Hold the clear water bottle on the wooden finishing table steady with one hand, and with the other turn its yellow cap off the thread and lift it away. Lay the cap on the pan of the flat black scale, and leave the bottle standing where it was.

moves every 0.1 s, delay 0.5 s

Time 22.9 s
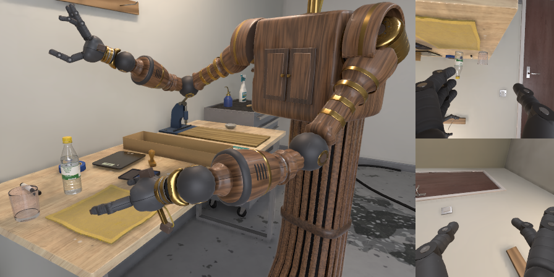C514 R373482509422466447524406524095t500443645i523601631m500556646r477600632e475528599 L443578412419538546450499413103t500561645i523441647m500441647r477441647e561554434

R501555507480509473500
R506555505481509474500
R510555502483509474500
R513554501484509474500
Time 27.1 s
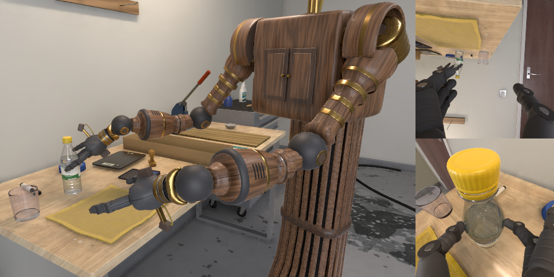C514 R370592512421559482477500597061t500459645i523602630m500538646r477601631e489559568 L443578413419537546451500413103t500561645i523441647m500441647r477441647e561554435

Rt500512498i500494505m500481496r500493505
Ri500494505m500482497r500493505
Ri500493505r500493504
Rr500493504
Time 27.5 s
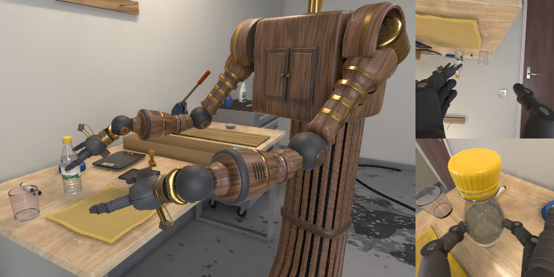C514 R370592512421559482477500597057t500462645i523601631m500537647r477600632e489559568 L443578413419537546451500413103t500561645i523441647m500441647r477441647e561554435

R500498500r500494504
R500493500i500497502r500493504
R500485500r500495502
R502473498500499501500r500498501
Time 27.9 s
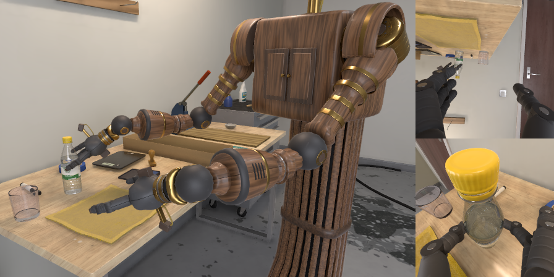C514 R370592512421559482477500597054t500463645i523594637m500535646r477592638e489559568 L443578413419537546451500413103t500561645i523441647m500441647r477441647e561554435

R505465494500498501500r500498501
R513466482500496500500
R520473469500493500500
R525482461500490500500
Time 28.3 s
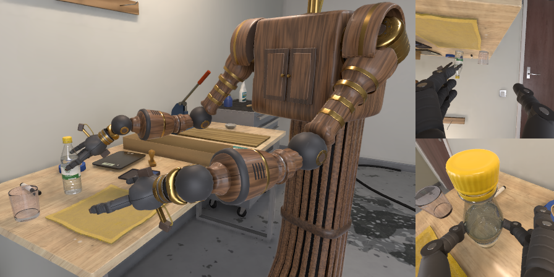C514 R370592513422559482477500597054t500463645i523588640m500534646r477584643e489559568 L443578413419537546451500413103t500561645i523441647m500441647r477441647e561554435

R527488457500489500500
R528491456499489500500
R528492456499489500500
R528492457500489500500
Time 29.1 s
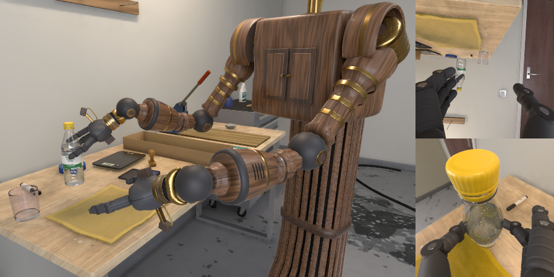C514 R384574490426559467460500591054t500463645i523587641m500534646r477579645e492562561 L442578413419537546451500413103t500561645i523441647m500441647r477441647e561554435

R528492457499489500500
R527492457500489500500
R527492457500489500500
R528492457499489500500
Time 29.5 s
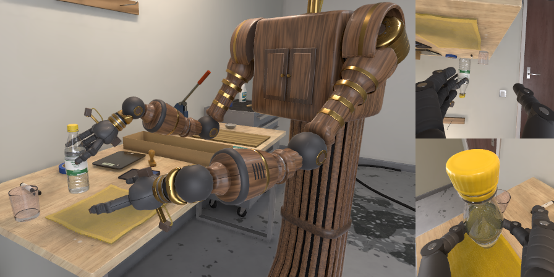C514 R395572473431559458447500585054t500463645i523587641m500534646r477579645e498566548 L442578413419537546451500413103t500561645i523441647m500441647r477441647e561554435

R526492458499490500500
R523493464500491500500
R519493471500492500500
R514495480500495500500
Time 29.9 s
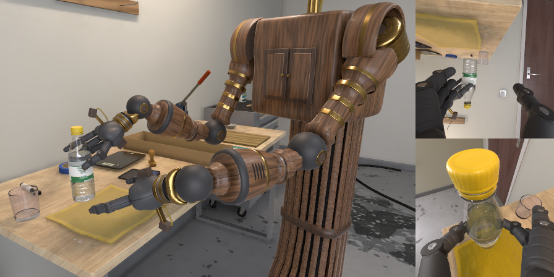C514 R408568451440559446433500574054t500463645i523587641m500534646r477579645e504567533 L443578413419537546451500413103t500561645i523441647m500441647r477441647e561554435

R509497488499497500500
R504497495499498500500
hold
hold
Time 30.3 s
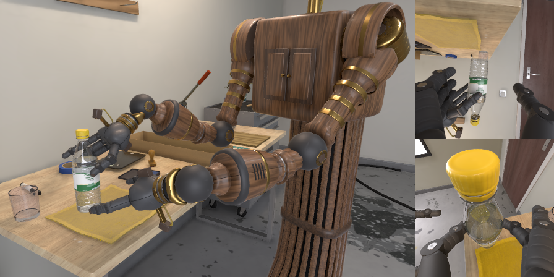C514 R419566432449559437422500563054t500463645i523587641m500534646r477579645e510564519 L443578413419537546451500413103t500561645i523441647m500441647r477441647e561554435

hold
L495501504t500493500i500503500m500503500r500503500
L489502508t500486500i500511500m500511500r500511500
L480504513
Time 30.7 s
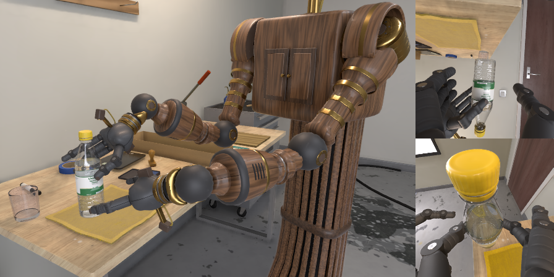C514 R423565425453559434419500558054t500463645i523587641m500534646r477579645e512563515 L443578413419537546451500413103t500561645i523441647m500441647r477441647e561554435

L474505516i500510500m500510500r500510500
L472505518t500496500i500511500m500511500r500511500
L475505516t500496500i500511500m500511500r500511500
L481503512t500495500i500511500m500511500r500511500
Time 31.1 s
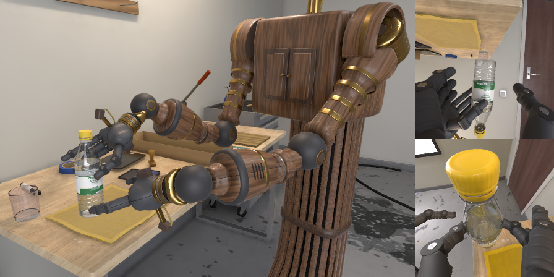C514 R423564425453559434419500558054t500463645i523587641m500534646r477579645e512563515 L442578413419537546451500413101t500560645i523441647m500441647r477441647e560553435

L488501507t500492500i500512500m500512500r500512500
L494500504t500491500i500511500m500511500r500511500
Lt500490500i500506500m500506500r500501500
Lt500498499i500501499m500501499r500502499
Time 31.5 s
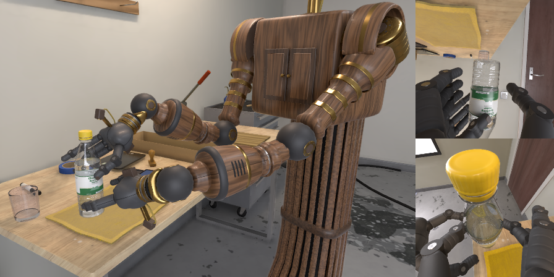C514 R423564426453559434419500558054t500463645i523587641m500534646r477579645e512563515 L431581420419537546451500413076t500549645i523455647m500455647r477455647e552546435

Lt500493499i500502499m500504499r500505499
Lt500488498i500506498m500507498r500508498
Lt500486498m500508498r500509498
Lt500486498i500507498m500509498r500509498
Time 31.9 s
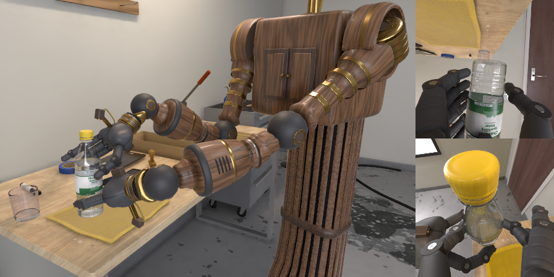C514 R423565426453559434419500558054t500463645i523587641m500535647r477579645e512563515 L425582424419537546451500413058t500543645i523468647m500467647r477467647e547540434

Li500507499
Lr500509499
hold
hold
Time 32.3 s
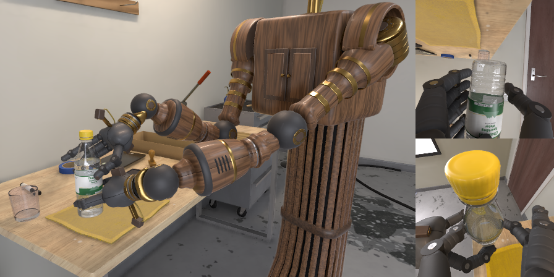C514 R423564426453559434419500558054t500463645i523587641m500535647r477579645e512563515 L425582424419537546451500413057t500542645i523469647m500467647r477467647e547540434

hold
hold
hold
hold
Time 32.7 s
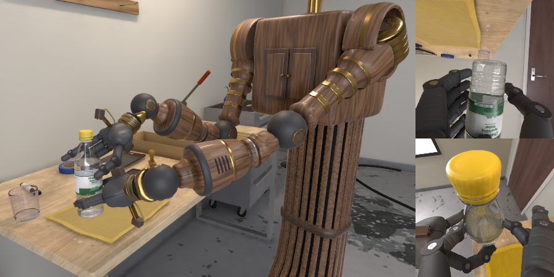C514 R423564426453559434419500558056t500463645i523587641m500536647r477579645e512563515 L425582424419537546451500413056t500542645i523470646m500468647r477467647e547540434

L501498501
hold
L501498501
hold
L501498500500500500500
R501500500t500508499m500485497
Rt500503500m500495500
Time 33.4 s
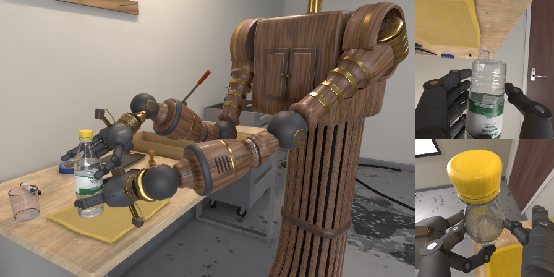C514 R423564426453558434419500558056t500462645i523587641m500536647r477579645e512563515 L425582424419537546451500413056t500542645i523470646m500468647r477468647e547540434

Rt500499500m500501500
Rt500498500m500502500 L500498501
Rt500497500m500503500
Rt500496500m500504500
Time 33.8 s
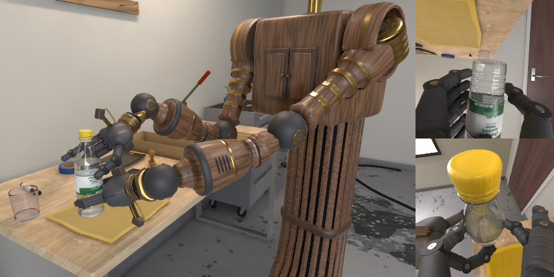C514 R423564426453558434419500558056t500462645i523587641m500536647r477579645e512563515 L425582424419538546451500413057t500542645i523470646m500468646r477468647e547540434

Rt500496500i500508495r500511494
Rr500514492
R501499501i500508494r500514492
Ri500508494r500511492
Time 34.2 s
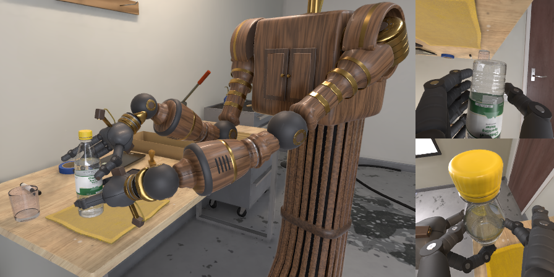C514 R423564425453558434419500558061t500460645i523587641m500539647r477579645e512563515 L425582424419538546451500413055t500542645i523471646m500469646r477469647e547540434

Ri500508493r500507494
Rr500508493
Ri500504497r500508493
hold
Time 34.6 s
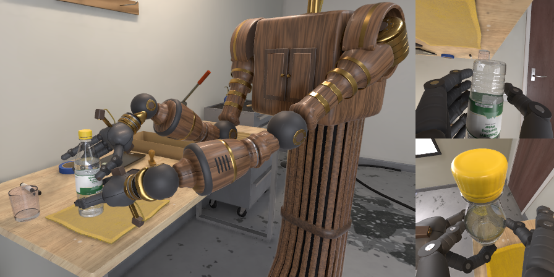C514 R423565425453558434419500558067t500457645i523593637m500542647r477590639e512563515 L425582424419538546451500413054t500541644i523471646m500469646r477469647e547540435

R501495500r500504496
R500490500r500503497
R500483501502500499500
R500476501504500497500r500503498
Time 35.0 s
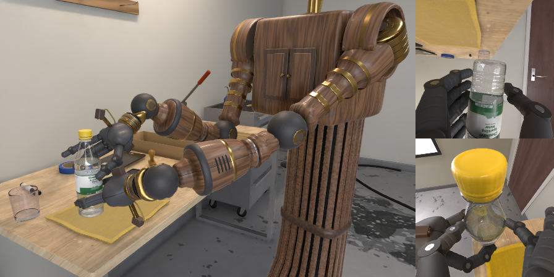C514 R423564426453558434419500558068t500456645i523601631m500542647r477598634e512563515 L425582424419538546451500413054t500541644i523471646m500469646r477469647e547540435

R500470500507500495500
R500468499510501492500
R499467499512504487500
R499467499512508483500
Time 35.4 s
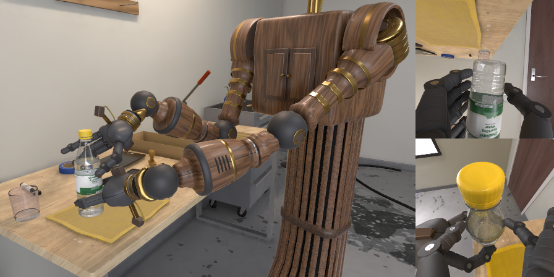C514 R423562426453559434419500558068t500456645i523602629m500542647r477600631e511563514 L425582424419538546451500413054t500541644i523471646m500469646r477469647e547540435

R499468499511516478500
R499472500510523475500
R500479499509528475500 L501498500
R500487499510531477500
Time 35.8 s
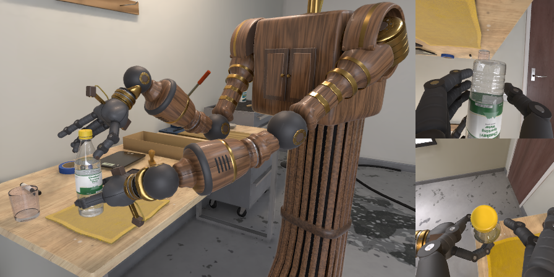C514 R423549426459571442420501559068t500456645i523602629m500542647r477602629e504556507 L425582424419538546451500413054t500541644i523471646m500469646r477469647e547540435

R500493499511531480500
R500496499511531483500
R500498499510532486500
R500499500508533489500
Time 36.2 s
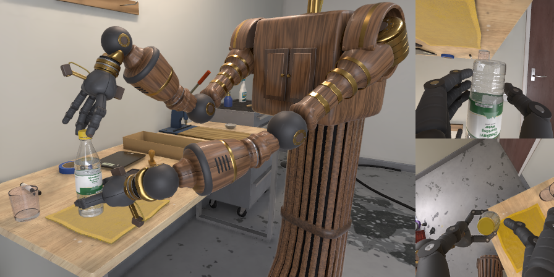C514 R422537425474590464442515580068t500456645i523602629m500542647r477603629e491537495 L425582424419538546451500413054t500541644i523471646m500469646r477469647e547540435

R500500501505533493500
R500500501503531496500
R501499500501524498500
R501499500500516500500
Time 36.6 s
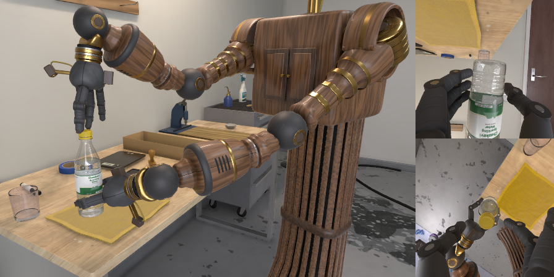C514 R422535425491599488491511599068t500456645i523602629m500542647r477603629e482516488 L425582424419538546451500413054t500541644i523471646m500469646r477469647e547540434

R501500500500508500500
hold
hold
R501499501
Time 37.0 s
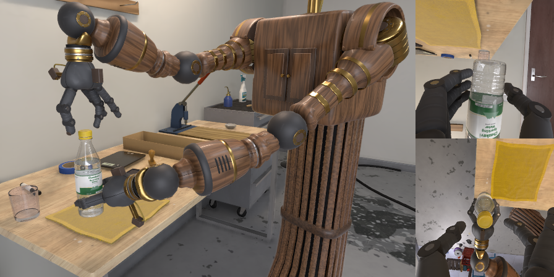C514 R422535425499600498538503592068t500456645i523602629m500542647r477603629e479504486 L425582424419538546451500413054t500541644i523471646m500469646r477469647e547540434

Rt500503500m500497500
R501500501t500512500m500489500
R501502501m500488500
R500505501t500512500m500488500
